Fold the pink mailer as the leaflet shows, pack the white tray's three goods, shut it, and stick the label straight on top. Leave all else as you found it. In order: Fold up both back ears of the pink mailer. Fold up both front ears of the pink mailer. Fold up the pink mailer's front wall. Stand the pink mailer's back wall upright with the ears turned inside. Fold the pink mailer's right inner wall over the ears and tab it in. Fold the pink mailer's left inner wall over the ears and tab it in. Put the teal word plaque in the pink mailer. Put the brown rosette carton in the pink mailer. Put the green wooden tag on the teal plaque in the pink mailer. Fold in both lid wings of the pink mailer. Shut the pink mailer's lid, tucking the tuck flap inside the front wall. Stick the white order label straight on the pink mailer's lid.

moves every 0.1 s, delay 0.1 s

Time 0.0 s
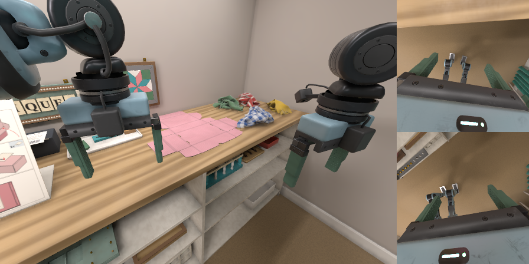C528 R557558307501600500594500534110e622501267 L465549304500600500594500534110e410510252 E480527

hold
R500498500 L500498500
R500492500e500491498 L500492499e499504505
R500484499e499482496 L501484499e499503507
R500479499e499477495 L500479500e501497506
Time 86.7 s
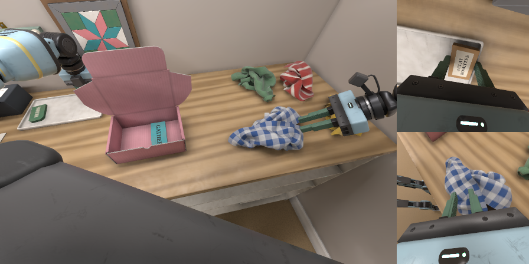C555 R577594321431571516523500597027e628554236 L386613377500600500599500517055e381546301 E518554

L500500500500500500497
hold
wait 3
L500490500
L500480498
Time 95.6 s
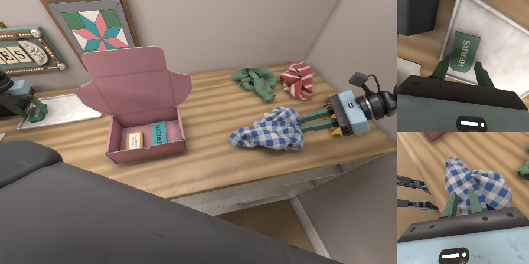C555 R577594321431571516523500597027e628554236 L338614351500600500592500540057e363544280 E518554

L500505500
hold
hold
L500500500500500500497
hold
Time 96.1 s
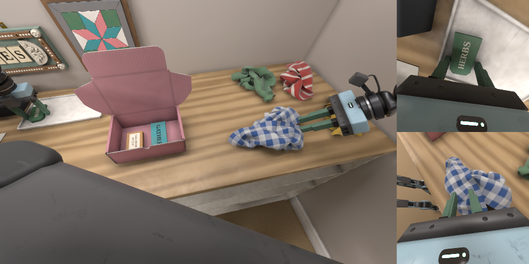C555 R577594321431571516523500597027e628554236 L338615351500600500592500540057e363545280 E518554

hold
L500500500500500500497
hold
L500500500500500500497
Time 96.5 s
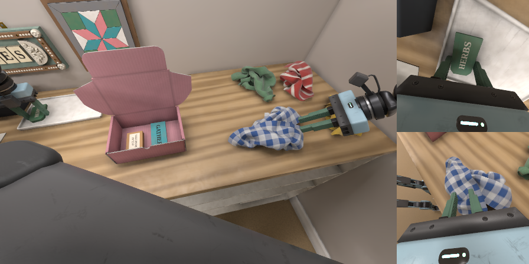C555 R577594321431571516523500597027e628554236 L338616351500600500592500540051e363545280 E518554

hold
L500500500500500500497
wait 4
L500491500
L502481499
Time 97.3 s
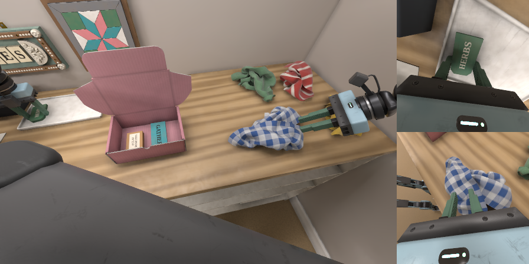C555 R577594321431571516523500597027e628554236 L338615351500600500592500540049e363544280 E518554

L508473495
L516470490
L527476482500501500500
L536485476500502500500
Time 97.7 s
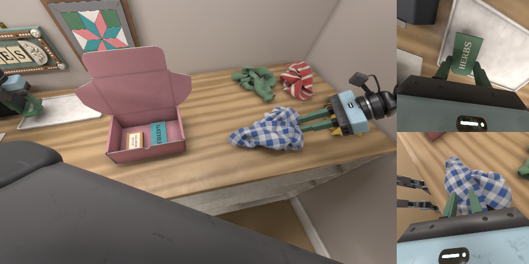C555 R577594321431571516523500597027e628554236 L343604348500600500592500540049e359542271 E518554

L543490471500503499500
Re500500500 L550492467500503499500e489504466
L553493464
L555493464500502499500
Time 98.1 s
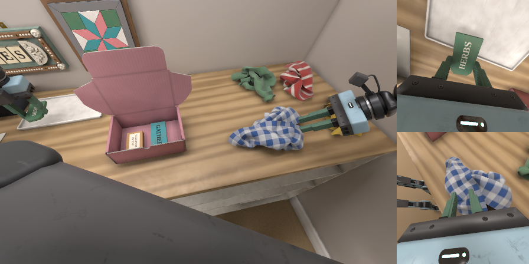C555 R577594321431571516523500597027e628554236 L362599335499600501593500536049e353543256 E518554

L554493464499503499500
L555492464499503499500
L555493464499503499500e498502491
L556493465499503499500e499504498
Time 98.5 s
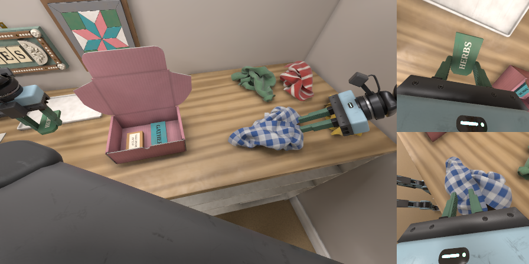C555 R577594321431571516523500597027e628554236 L386596319499600501594500533049e352543249 E518554

L558493473499503499500e502501513
L562494484499503499500
L566496496499503499500
L567497506499503499500
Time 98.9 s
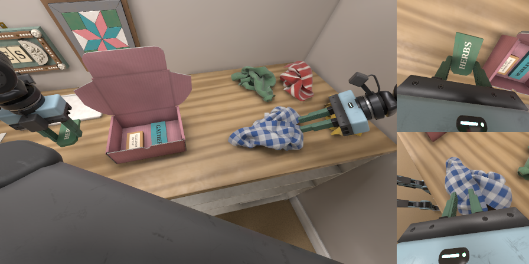C555 R577594321431571516523500597027e628554236 L411593309499600501596500529049e355542261 E518554

L566497510500503499500
L566497511500503499500
L563497510e540490560
L560497510500502499500e545488553
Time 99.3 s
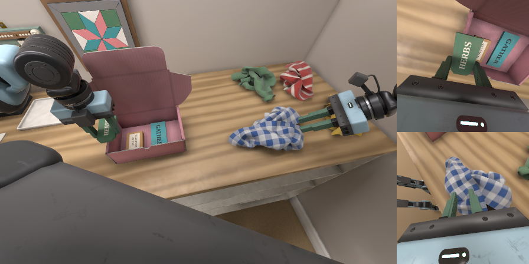C555 R577594321431571516523500597027e628554236 L439591313500600500597500525049e370538289 E518554

L552497509500503499500
L543498506
L532499504500501500500
L522499504500501500500
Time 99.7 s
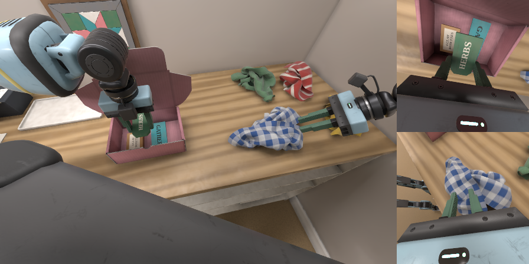C555 R577594321431571516523500597027e628554236 L460591316500600500598500522049e386536304 E518554

L512499503
hold
L500500500
hold
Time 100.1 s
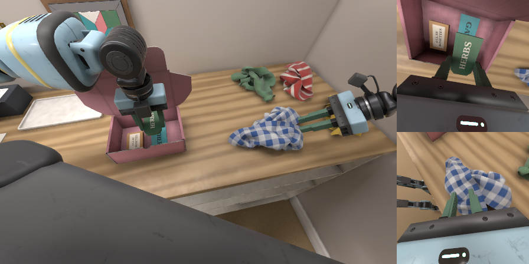C555 R577594321431571516523500597027e628554236 L464590317500600500598500521049e389536306 E518554

hold
hold
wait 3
L498508506
L496517511
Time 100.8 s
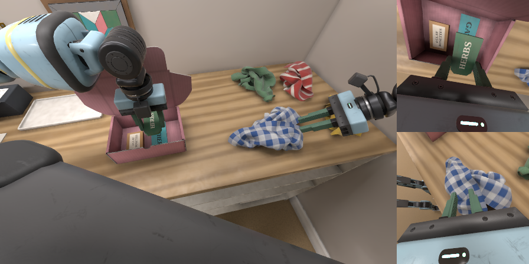C555 R577594321431571516523500597027e628554236 L464592318500600500598500521049e388537306 E518554

L496527513
L497533512
L498535508e501511501
L499532503
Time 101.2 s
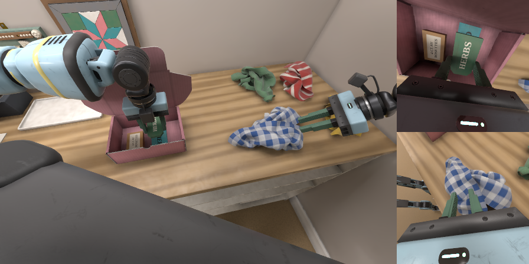C555 R577594321431571516523500597027e628554236 L463605323500600499598500521049e388542306 E518554

L500525500
L500517500
L500510500
L500505500500500500515
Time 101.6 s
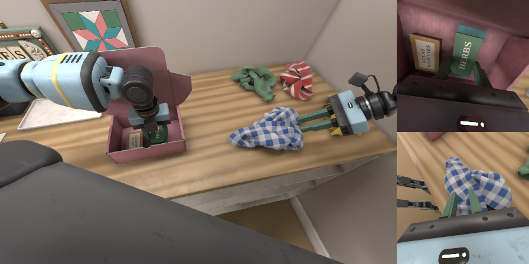C555 R577594321431571516523500597027e628554236 L463613323500600500598500521049e389545307 E518554

L500502500
hold
hold
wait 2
R502500499 L500490500
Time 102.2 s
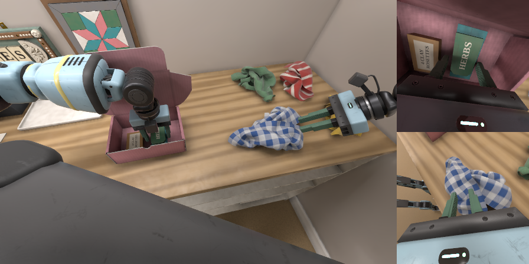C555 R577594321431571516523500597027e628554236 L463613323500600500598500521064e389545307 E518554

R505500499 L501480499
R507499499500499500500 L501469498
R508499498 L501462498
R507499498500499500500 L500460498e499482499
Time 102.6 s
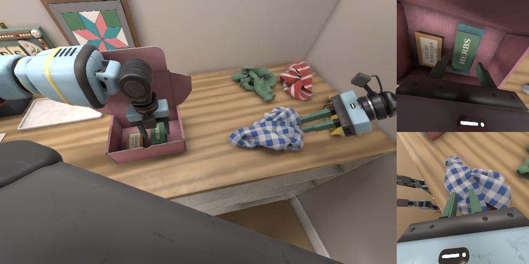C555 R579594320431571515522500598027e628554235 L463603323500600500598500521064e388541306 E518554

R507500498500499500500 L500462498e499483499
R506499499 L500470498e499487499
R505499499 L501479499e501490500
L500490499
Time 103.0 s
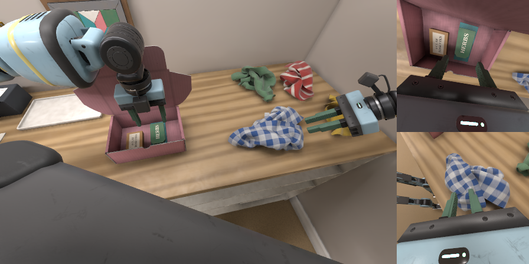C555 R582593319431571514521500598027e629553235 L463588322500600500598500521064e388534306 E518554

L500497500
hold
hold
R500499500 L500500500
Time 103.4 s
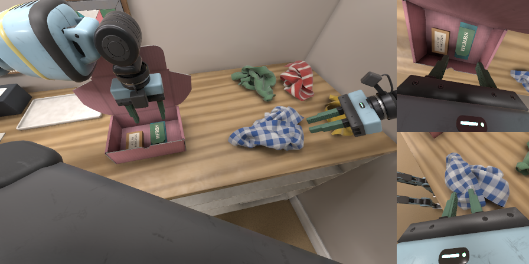C555 R582593319431571514521500598027e629553234 L463586321500600500598500521064e388533306 E518554

R500494500501499500500e497505500 L500494500e500505500
R500485500e493509500 L500486500501500499500e500507499
R500477501501500499500e490506501 L500479500e501502498
R500473500e489501502 L500473500501500500500e503497498
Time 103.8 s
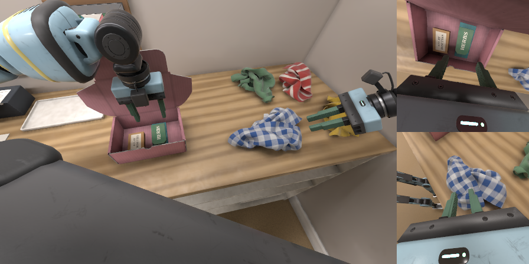C555 R583591322431571515520499598027e627561237 L464586323501600501598499521064e389540307 E518554

R500473500e489495502 L500474500e504493498
R500478500e490491501 L500479500e503490497
R500482500500500500500e490490501 L500482500e503490496
R500482500e489489500 L500481500e503490495
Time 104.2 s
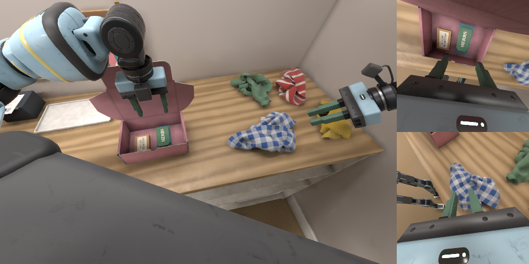C555 R584591326431571515520498598027e624567242 L465585328500600502598499521064e391546311 E518554

R500482500e487488501 L500482499e503490494
R500485499e484489501 L500484499e504491493
R500492499499500500500e481490501 L500490500499500500500e504494491
R500502499498500501500e484498502 L500500500498500501500e505503493
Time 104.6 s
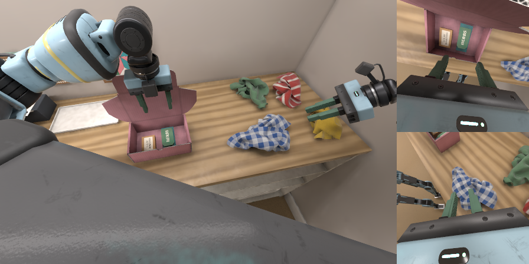C555 R587595333431571515520498598027e619574250 L468589335501600501598499521064e395554315 E518554

R499507500e491505502 Le504508498
hold
L500497500
hold
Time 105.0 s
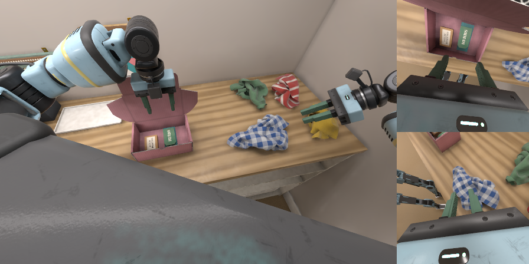C555 R587598334431571514520500598027e617576251 L468592336500600500598500521064e397557315 E518554

hold
B498504509
B494511525
R498498500 B490517540
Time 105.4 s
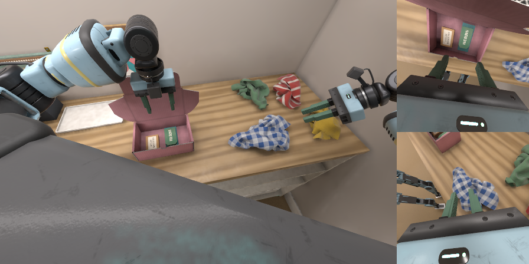C555 R586598334430570514520500598027e616576251 L467592336499600500598501521064e395557315 E518554

B488520545
B490517538
B494510521
L505499500500500500500 B497505512
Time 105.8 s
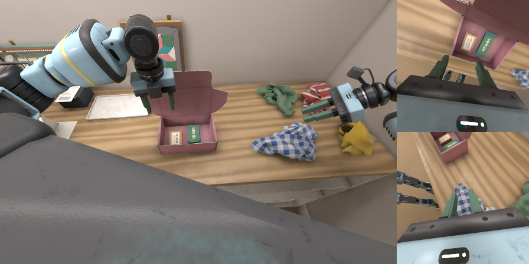C555 R587597334431571514520500598027e619576252 L468592336500600500598500521064e398557316 E518554

B496509521
B494517537
B492521545
B492519540
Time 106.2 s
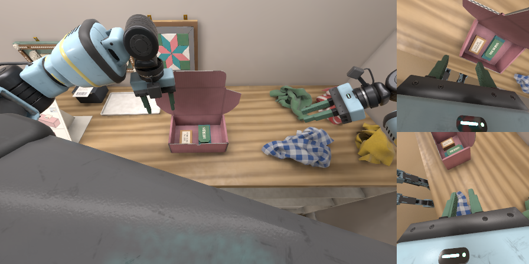C555 R587598334431571514520500598027e618576251 L468592336500600500598500521064e397557315 E518554

B495511523
B498506512
B498509519
B496516535
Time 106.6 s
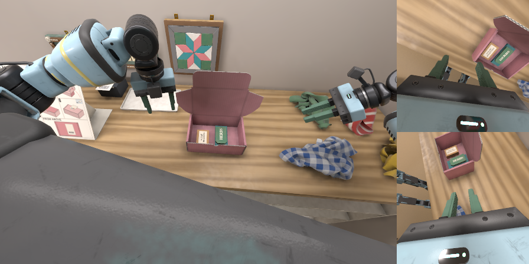C555 R587598335430570514520500598027e616576252 L468591336500600500598500521064e395557316 E518554

B494521544
B494520541
B496514527
hold
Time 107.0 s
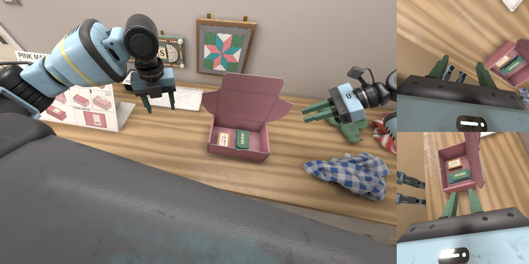C555 R587597334431571514520500598027e619576251 L469592336501600500598499521064e398557316 E518554

hold
hold
hold
hold
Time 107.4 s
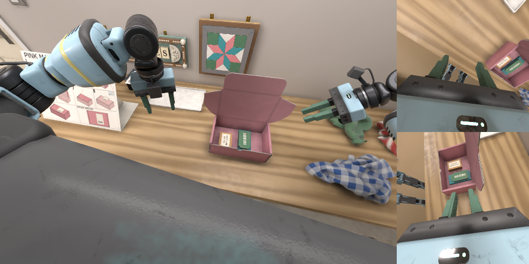C555 R587598334431571514520500598027e617576252 L468591336500600500598500521064e397557315 E518554

hold
hold
R503500500 L503501503502505499462e498495500
R505500500 L506501506503510497500e497491500
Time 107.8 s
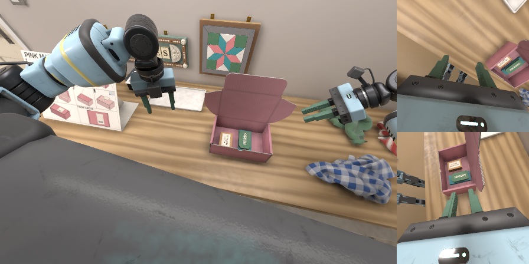C555 R587598334431571514520500598027e618576251 L468592337501600501598499518056e396556315 E518554

R507500500 L509502509505515495500e497495499
R509500500 L512503512507519493500e497501498
R511500499 L515503515508524491500e496504497
R513500499 L518503518510528490500e496507497
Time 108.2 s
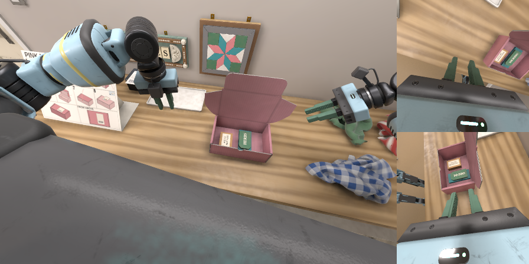C555 R591598334431571514520500598027e618575252 L474593342512599509599489489026e395556315 E518554

R514500501 L520504519511531489500e497511496
R514501502 L521505518511533489500
R512500507 L521503518512533488500
R509502511 L520504517512533488500
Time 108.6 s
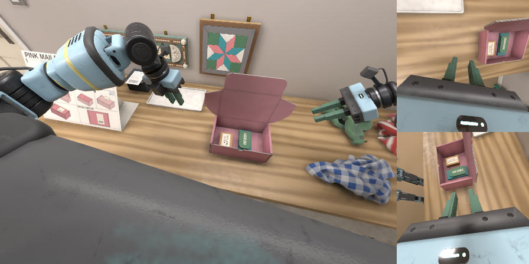C555 R597598336431571514520500598027e618572254 L483594350534593514579479443026e394560314 E518554

R501501514 L520503517511533488500
R494500514 L520503517511533489500
R491500513 L520503516512532489500
R491501511 L520504515512532488500
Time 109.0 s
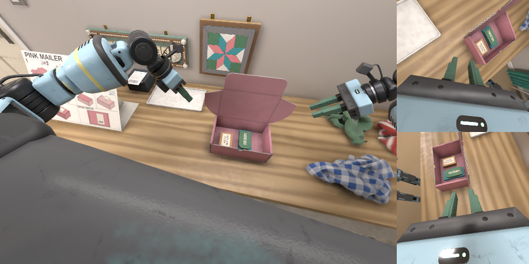C555 R596598341431571514520500598027e614569260 L491596357555583507539482410026e397565314 E518554

R492501509 L519503513511531489500
R493500508 L516503512510529490500
R494500506 L513502510509524492500
R495501505 L511503508507520493500
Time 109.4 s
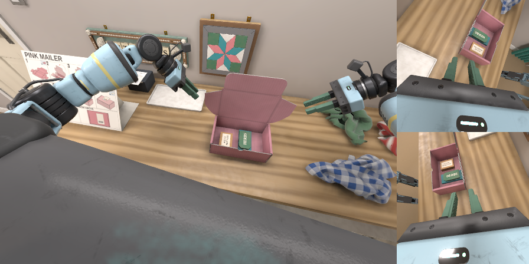C555 R593599345431571514520500598027e611569263 L499597363567574492496493400026e405570316 E518554

R496500504 L508502505506514495500
R497500503 L505501503504509497500
L502500502502505498500
R499500500
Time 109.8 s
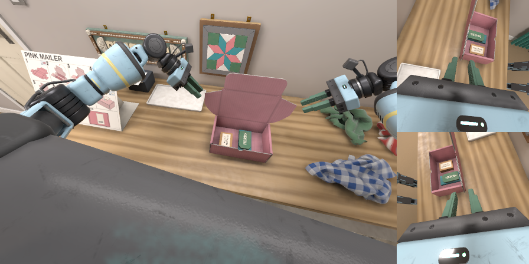C555 R591599346431571514520500598027e610568264 L501597365569571486480500402026e410571318 E518554

hold
hold
R493507502 L508507499
R484514503 L516515497500500501500
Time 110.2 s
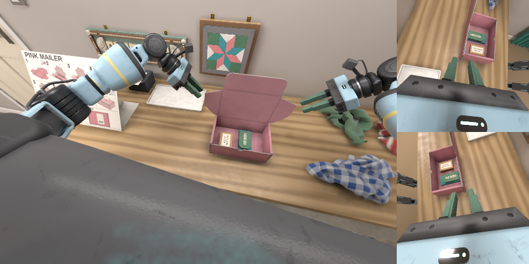C555 R590600347431571515520500598027e610569264 L502598365570570486480500402026e411572318 E518554

R480518504 L520519496500501501500e513505503
R481517504 L520517497
R485513503 L514512498
R491507502500500500473 L508507498500500500474
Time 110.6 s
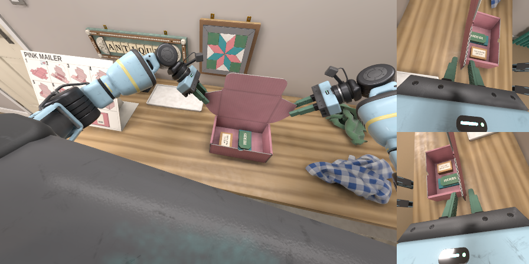C555 R582607348431571514520500598027e607574264 L510605363569571485479500402026e416574318 E518554

R497503501 L503503499
hold
hold
R500500500500501500500 L500500500500499500500
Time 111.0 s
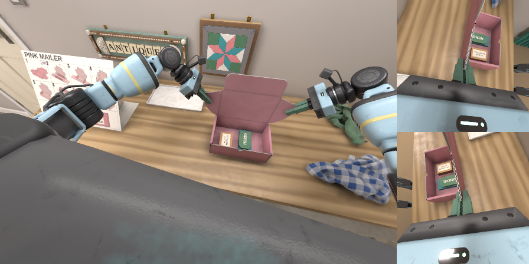C555 R581607348431571514520500598002e606574264 L511606363569571485479500402002e417574319 E518554

R500500498500506500500 L500500498500494500500
R499500496500512500500 L500500496500488500500
R498500493501518500500 L499500493501482500500
R497500490502524500500e523521459 L499501490502477500500
